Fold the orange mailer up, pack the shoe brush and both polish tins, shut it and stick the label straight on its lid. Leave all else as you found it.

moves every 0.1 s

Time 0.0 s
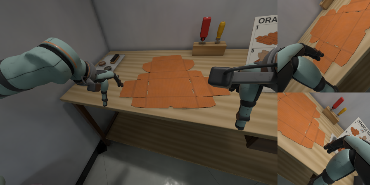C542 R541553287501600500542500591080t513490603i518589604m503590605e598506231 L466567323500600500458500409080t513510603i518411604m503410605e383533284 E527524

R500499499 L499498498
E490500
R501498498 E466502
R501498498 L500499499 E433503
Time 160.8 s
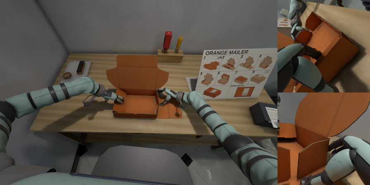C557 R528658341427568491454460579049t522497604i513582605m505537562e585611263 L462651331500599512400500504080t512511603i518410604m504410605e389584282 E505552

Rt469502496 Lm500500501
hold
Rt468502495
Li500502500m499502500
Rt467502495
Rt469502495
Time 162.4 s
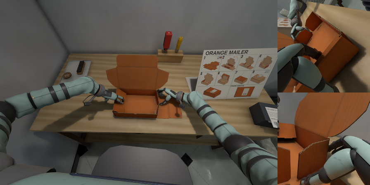C557 R528658342427568492454460579049t522497604i513582606m505537562e585611263 L462652331501599512400500504080t512511603i518412604m504411605e389584282 E505552

Rt473500497 L500500501502500500500t500495501m500505500
Rt474500497 L500502503506501499500
Rt475500497 L499502503508501499500t500494501m500501500
Rt476500497 L499502503508500499500m499499500
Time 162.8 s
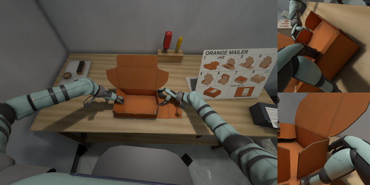C557 R528658342427568492454460579049t522497604i513582606m505537562e585611263 L462652332502598519400501505080t512506604i518413605m504414605e388585281 E505552

Rt476500498 L499502502508500499500
L500502501508500499500t500498500m500499500
Rt477500498 L501502500508500500500t500498500
Rt477500498 L501502500508500500500
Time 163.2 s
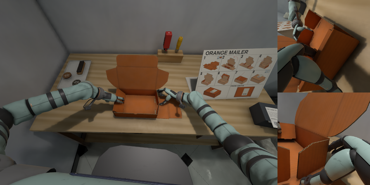C557 R528658342427568492453460579049t522497604i513582606m505537562e585611263 L462653333503595531400502505078t512503604i518413605m504412605e387587277 E505552

Rt476500498 L501501500508500499500
Rt475500498 L502501500508500499500
Rt474501498 L502501499508499499500
Rt473501497 L503501499508499499500t500502500
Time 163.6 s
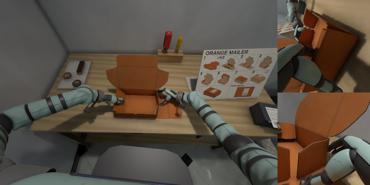C557 R528658341427568492453460579049t522497604i513582606m505537562e585611263 L463654333505591542400503505075t513501606i518414605m504412605e386589273 E505552

Rt472501497 L503501499508500500500t500498500i500504501m500503500
L502501499508500500500t500497501
Rt472501497 L502501499507500499500i500503501
Rt471502497 L502501500507500499500t500497500i500501500m500502500
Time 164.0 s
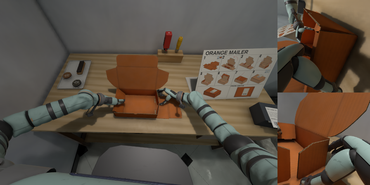C557 R528658342427568492454460579049t522497604i513582606m505537562e585611263 L464654333506585552400504505070t513500606i518418606m504415605e386593269 E505552

Rt470502497 L502501500507499500500t500498500
Rt470502496 L502501499507499500500
Rt469502496 L502501500507500499500t500499500i500503501m500501501
L502501500507500499500
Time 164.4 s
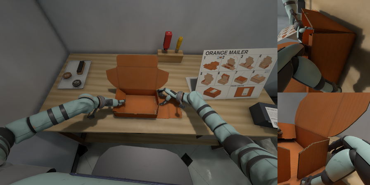C557 R528658342427568491454460579049t521497604i513582606m505537562e585611263 L465654333507579561400504505068t513497606i517417606m504416605e387596265 E505552

Rt469502496 L501501500505500500500m500501500
Rt468503495 L502500500
L502500500i500502500
L502500500
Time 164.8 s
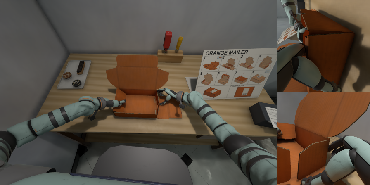C557 R528658342427568491454460579049t520497603i513582606m505537562e585611263 L465655333507577564400504506066t513497606i517419607m504417606e387598263 E505552

hold
Rt468503495 L501500501
Rt469502495i503492501
Rt469502495
hold
